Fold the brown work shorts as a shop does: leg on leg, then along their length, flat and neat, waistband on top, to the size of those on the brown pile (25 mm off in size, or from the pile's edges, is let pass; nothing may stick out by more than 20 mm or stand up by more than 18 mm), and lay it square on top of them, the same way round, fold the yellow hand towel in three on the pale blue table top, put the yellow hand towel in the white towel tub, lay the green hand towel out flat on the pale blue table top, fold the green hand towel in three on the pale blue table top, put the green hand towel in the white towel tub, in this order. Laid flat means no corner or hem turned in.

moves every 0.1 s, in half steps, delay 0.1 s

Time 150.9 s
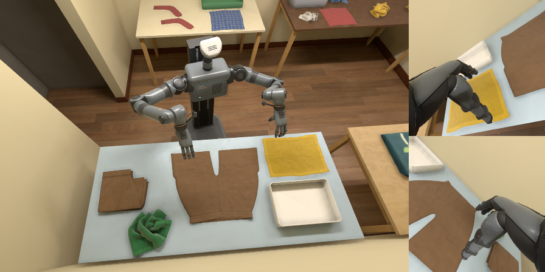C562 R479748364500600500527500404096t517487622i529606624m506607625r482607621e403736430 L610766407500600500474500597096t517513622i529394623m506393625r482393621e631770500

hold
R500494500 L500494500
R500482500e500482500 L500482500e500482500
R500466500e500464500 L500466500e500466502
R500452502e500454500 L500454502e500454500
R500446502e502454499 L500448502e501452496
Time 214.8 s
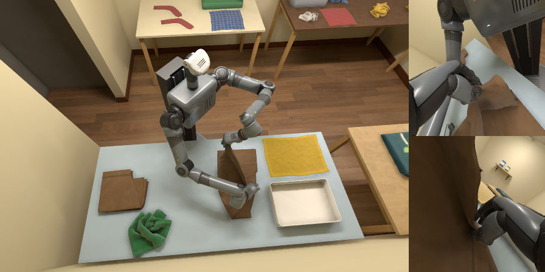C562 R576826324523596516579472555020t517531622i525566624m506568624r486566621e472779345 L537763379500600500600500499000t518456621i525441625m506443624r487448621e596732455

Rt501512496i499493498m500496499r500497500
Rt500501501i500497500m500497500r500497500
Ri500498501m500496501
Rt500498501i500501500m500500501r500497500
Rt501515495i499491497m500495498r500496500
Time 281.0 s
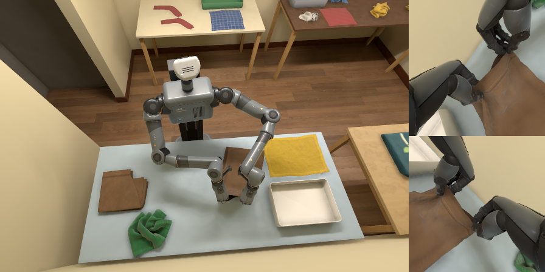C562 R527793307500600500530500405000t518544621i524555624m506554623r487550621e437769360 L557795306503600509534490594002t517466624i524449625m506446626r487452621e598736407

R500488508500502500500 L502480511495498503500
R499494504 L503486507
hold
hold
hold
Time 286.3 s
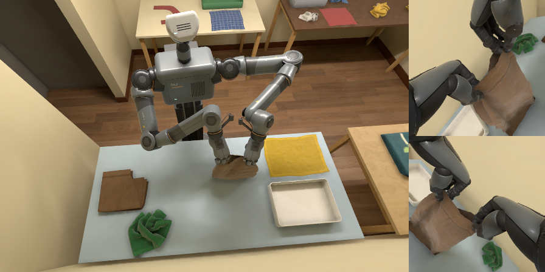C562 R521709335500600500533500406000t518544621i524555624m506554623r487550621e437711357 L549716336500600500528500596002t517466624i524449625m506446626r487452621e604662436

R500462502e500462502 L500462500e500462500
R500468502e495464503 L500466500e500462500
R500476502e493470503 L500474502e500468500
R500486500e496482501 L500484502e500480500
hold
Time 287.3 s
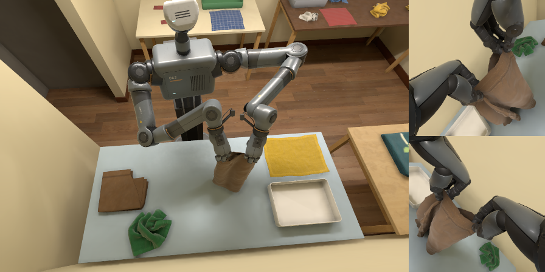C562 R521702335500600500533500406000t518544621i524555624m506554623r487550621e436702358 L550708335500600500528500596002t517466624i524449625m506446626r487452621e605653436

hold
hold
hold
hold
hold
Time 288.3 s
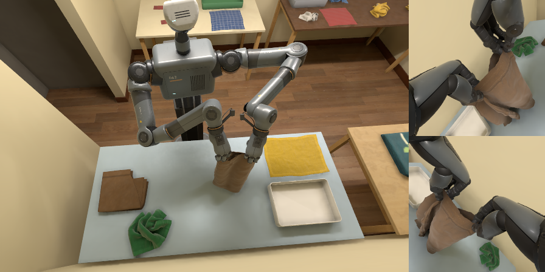C562 R521702335500600500533500406000t518544621i524555624m506554623r487550621e436702358 L550708335500600500528500596002t517466624i524449625m506446626r487452621e605653436

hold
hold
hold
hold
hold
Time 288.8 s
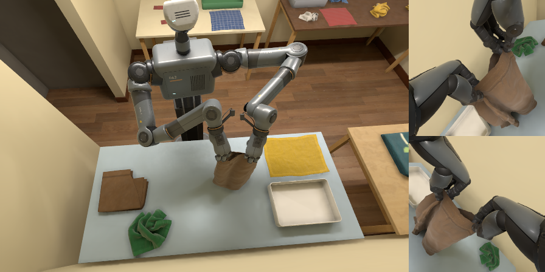C562 R521702335500600500533500406000t518544621i524555624m506554623r487550621e436702358 L550708335500600500528500596002t517466624i524449625m506446626r487452621e605653436

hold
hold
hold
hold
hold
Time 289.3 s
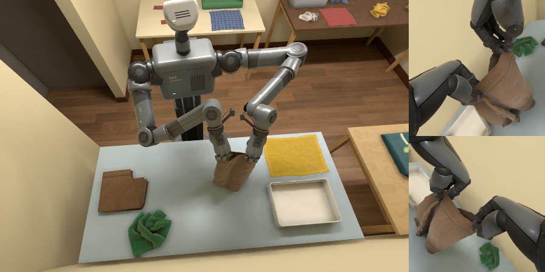C562 R521702335500600500533500406000t518544621i524555624m506554623r487550621e436702358 L550708335500600500528500596002t517466624i524449625m506446626r487452621e605653436

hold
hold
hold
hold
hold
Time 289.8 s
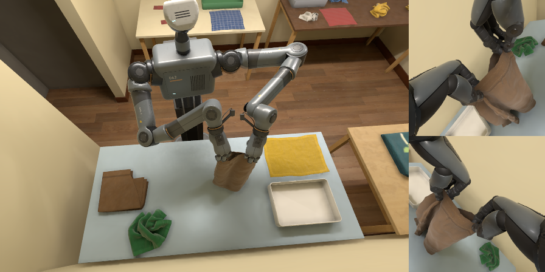C562 R521702335500600500533500406000t518544621i524555624m506554623r487550621e436702358 L550708335500600500528500596002t517466624i524449625m506446626r487452621e605653436

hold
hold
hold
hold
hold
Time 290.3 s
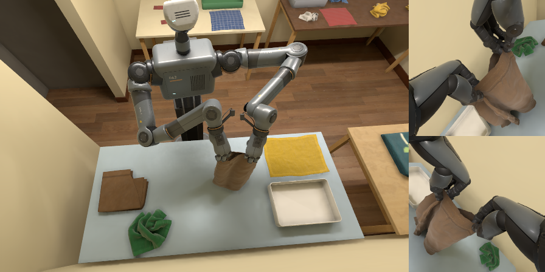C562 R521702335500600500533500406000t518544621i524555624m506554623r487550621e436702358 L550708335500600500528500596002t517466624i524449625m506446626r487452621e605653436

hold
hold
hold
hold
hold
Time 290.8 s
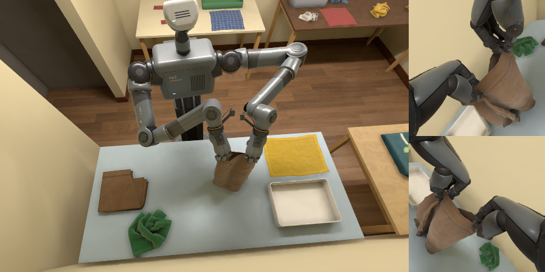C562 R521702335500600500533500406000t518544621i524555624m506554623r487550621e436702358 L550708335500600500528500596002t517466624i524449625m506446626r487452621e605653436

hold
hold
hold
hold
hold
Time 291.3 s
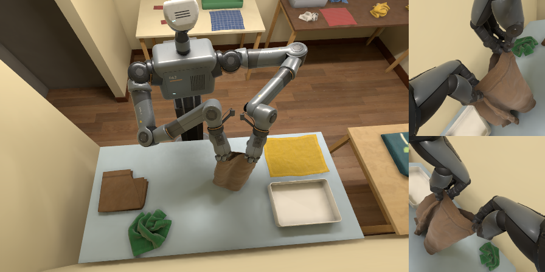C562 R521702335500600500533500406000t518544621i524555624m506554623r487550621e436702358 L550708335500600500528500596002t517466624i524449625m506446626r487452621e605653436

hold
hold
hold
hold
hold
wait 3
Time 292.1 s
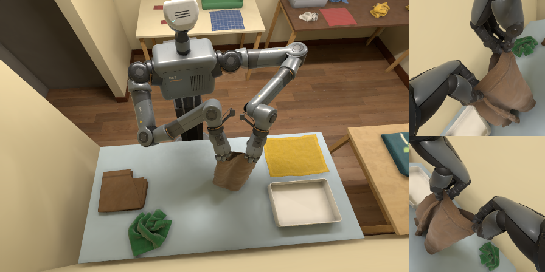C562 R521702335500600500533500406000t518544621i524555624m506554623r487550621e436702358 L550708335500600500528500596002t517466624i524449625m506446626r487452621e605653436

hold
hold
R500496502 L498496501
R500494502500500502500 L497494503500500502500
R497488505499500504500 L495492505499500504500
R496482507499500506500e501476486 L492488506499500506500
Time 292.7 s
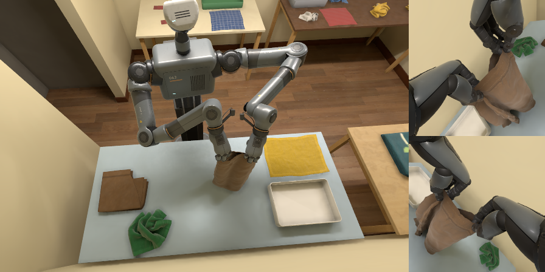C562 R521701335499600500533500406000t518544621i524555624m506554623r487550621e437701357 L549708336499600500528500596002t517466624i524449625m506446626r487452621e604653437

R496478507500500508500e497456477 L492486506500500510500
R494476507500500510500e495450476 L492484506500500510500
R494476509500500510500e493444476 L492484508500500510500
R494476509500500510500e489436475 L490484508500500510500
R494476507500500510500e491432477 L490484508500500510500
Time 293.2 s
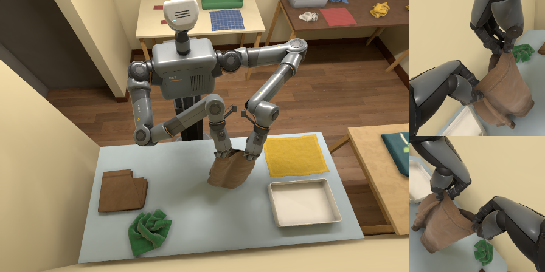C562 R520695337491600499533503406000t518544621i524555624m506554623r487550621e436687351 L547704338490600500528503596002t517466624i524449625m506446626r487452621e604650440

R494476509500500510500e492436482 L490484508500500510500
R494476509500500510500e495440487 L492484508500500510500
R494476509500500508500e496446491 L492484508498500510500
R496476507500500508500e499450494 L492486508498500508500
R496480507500500508500e499456496 L494490507501500506500
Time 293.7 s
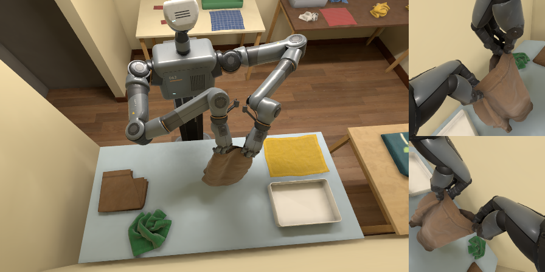C562 R518689339482598499533505406000t518544621i524555624m506554623r487550621e434671348 L544700339481598499527507596002t516466624i524449625m506446626r487452621e603647443

R497486503e497464497 L495492505501502506500
R498492501501500502500e494476499 L498494501
R498496501
hold
hold
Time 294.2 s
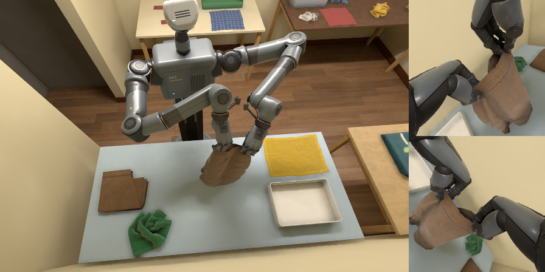C562 R517687340478598499533507406000t518544621i524555624m506554623r487550621e434666347 L543699340478598499528507596002t516466624i524449625m506446626r487452621e603646444

hold
hold
L498498501
hold
hold
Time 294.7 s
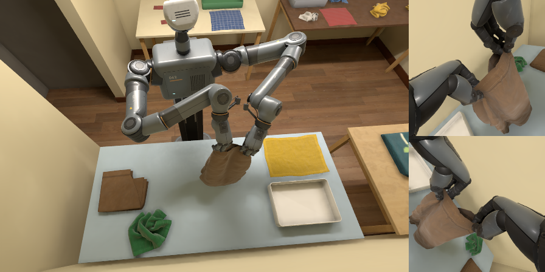C562 R517687340478598499533507406000t518544621i524555624m506554623r487550621e434666347 L543699340478598499528507596002t516466624i524449625m506446626r487452621e603646444

hold
hold
hold
hold
hold
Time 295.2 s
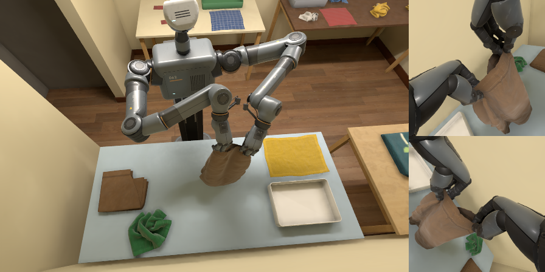C562 R517687340478598499533507406000t518544621i524555624m506554623r487550621e434666347 L543699340478598499528507596002t516466624i524449625m506446626r487452621e603646444

hold
hold
hold
hold
hold
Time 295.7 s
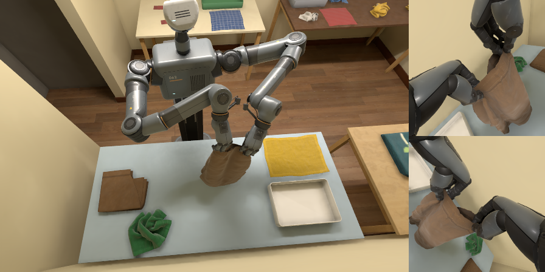C562 R517687340478598499533507406000t518544621i524555624m506554623r487550621e434666347 L543699340478598499528507596002t516466624i524449625m506446626r487452621e603646444

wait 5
B500500504
B500500512
B500500523
R503498503 L503498503 B500500534
B500500543
L505498505500498502500 B500500551
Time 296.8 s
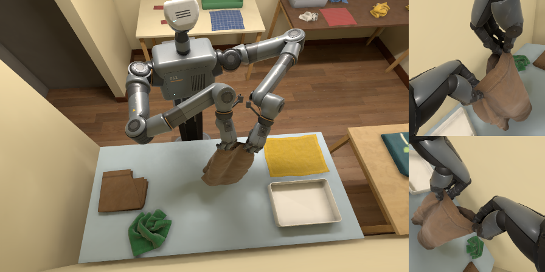C562 R525687343478598498540507409000t518544621i524555624m506554623r487550621e444666344 L551699346478598498520507598002t516466624i524449625m506446626r487452621e603646456

R503500505 B500500558
L500498502500500500500 B500500565
L500498502 B500500570
R500498502498498500500 B500500575
B500500578
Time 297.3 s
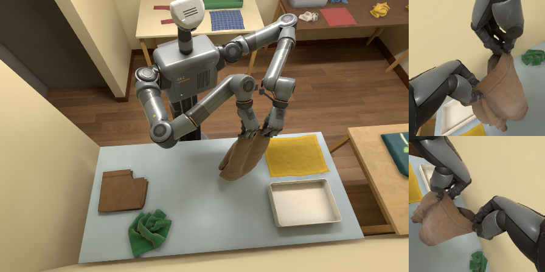C562 R550687358479598493560507421000t517544621i524555624m506554623r487550621e472666340 L575699367479597492496507600002t516465624i524449625m506446626r487452621e598646488

B500500580
B500500581
B500500581
B500500578
B500500575
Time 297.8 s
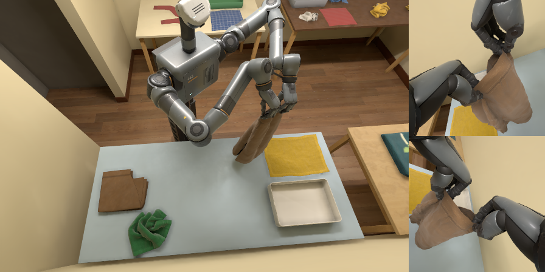C562 R575687385483598486582506443000t517545621i524554624m506554623r487550621e505666344 L596699401482597486467507594002t515465624i524449625m506446627r487452621e581646523

B500500570
B500500564
B500500557
B500500550
B500500541
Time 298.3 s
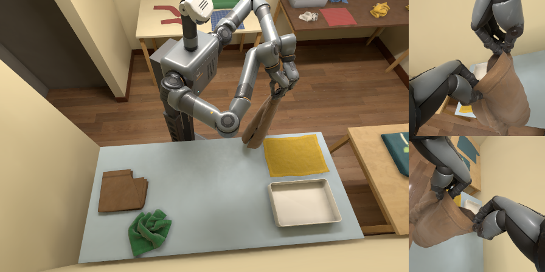C562 R588687412487598482593506464000t516545621i524554624m506554623r487550621e530666354 L604699432486597482445507583001t514465624i524449625m506446627r487452621e562646546

R497498495 L497500497 B500500532
L497500495 B500500522
B500500512
R499500496 L499498496 B498500503
B490500499
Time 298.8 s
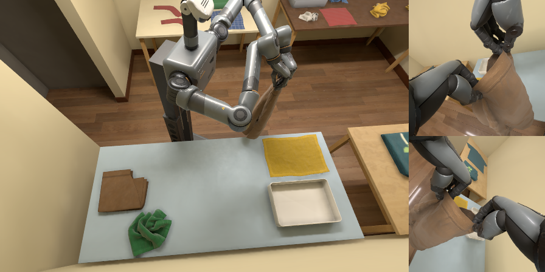C562 R591687422489598481596506473000t516545621i524554624m506554623r487550621e537666358 L605699444488597481437507577001t514465624i524449625m506445627r487451621e554646552

B478500499
R491496502500502500500 B466500499
B456500500
B447500500
R486492507 B441500501
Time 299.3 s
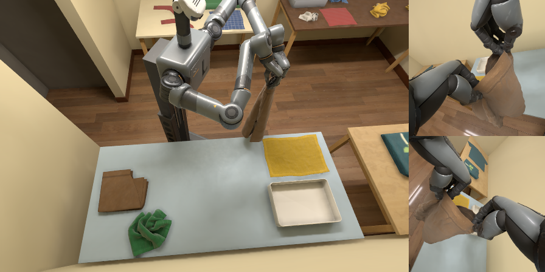C562 R577687428487597482596507472000t516545621i524554624m506554623r487550621e519666366 L591699449487597482437507578001t514465624i524449625m506446627r487451621e537646560

B437500501
B436500500
B436500500
B439500500
B445500500
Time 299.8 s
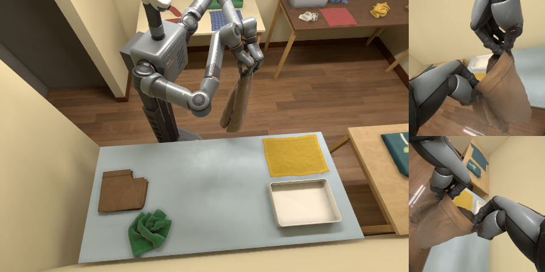C562 R544687443488598481596507472000t516545621i524554624m506554623r487550621e487666381 L559699464488597481437507578001t514465624i524449625m506445627r487451621e505646574

B453500500
B462500500
B473500500
L512504494 B485500500
B496500499
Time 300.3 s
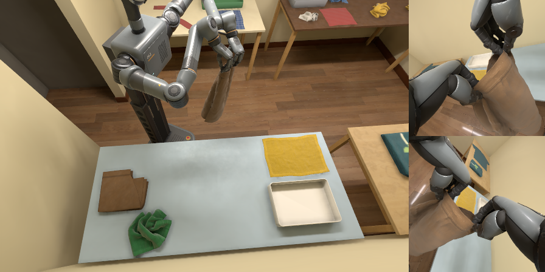C562 R524686452489598481596506472000t516545621i524554624m506554623r487550621e471666388 L538698474488597481437508578001t514465624i524449625m506445627r487451621e489646582

B501500494
B501500487
B500500479
L492496498 B500500472
R490496498 B500500466
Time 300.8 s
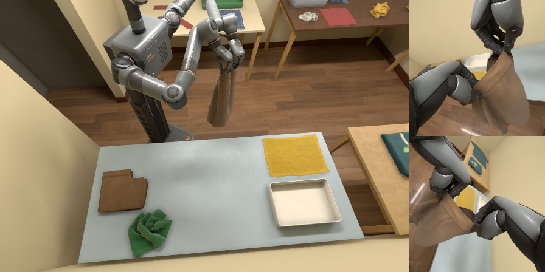C562 R524687447487597482594507468000t516545621i524554624m506554623r487550621e466666385 L540699468487597482441507580001t514465624i524449625m506445627r487451621e494646577

B500500460
B500500454
B500500448
R500500498 B500500442
L499498498 B500500438
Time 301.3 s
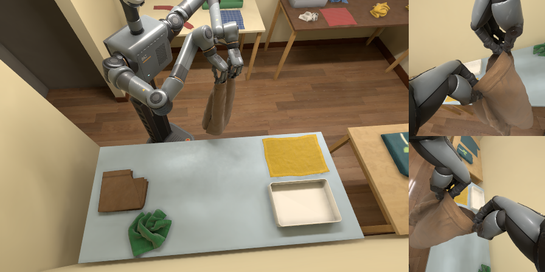C562 R516687428484597484588507453000t516545621i524554624m506554623r487550621e447666376 L535699446484597484455507589001t514465624i524449625m506446627r487451621e510646560

B500500433
B500500429
L496498499 B500500425
L498500500500502500500 B500500422
B500500419
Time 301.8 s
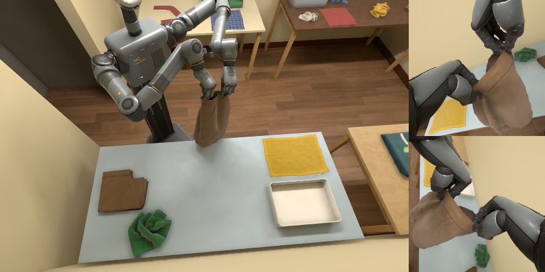C562 R498687402481598489572507431000t516545621i524554624m506554623r487550621e417666370 L521699414481597489480507598001t515465624i524449625m506446627r487452621e528646530

R498498500 L498498500 B500500417
B500500416
R496498501 B500500415
B500500415
B500500416
